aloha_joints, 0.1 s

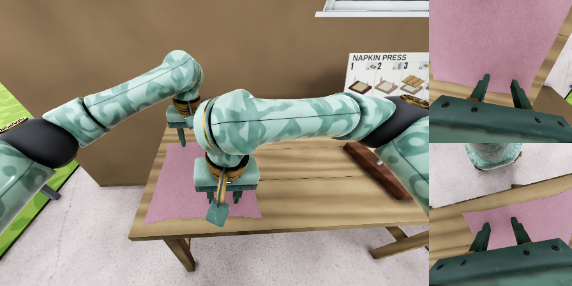R joints 113 19 -82 122 136 -120 -35, 410 -33 47, 4 -1 -100, 1 100 -1, 45. L joints 106 14 -74 79 131 -132 -68, 599 50 57, 2 1 -100, 0 100 1, 46. Torso joints 144. Base. Head -3 41. Camera 246 -4 361, 75 -4 -66, -5 -100 0
[1.858, 0.236, -1.283, 1.377, 2.292, -2.308, -1.185, 0.42, 1.965, 0.333, -1.435, 2.129, 2.375, -2.086, -0.617, 0.41, 0.144, 0.000, 0.000, 0.000, -0.050, 0.721]

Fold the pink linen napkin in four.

[1.840, 0.092, -1.242, 1.103, 2.205, -2.313, -1.325, 0.42, 1.938, 0.238, -1.429, 2.033, 2.377, -2.103, -0.608, 0.41, 0.145, 0.000, 0.000, 0.000, -0.050, 0.721]
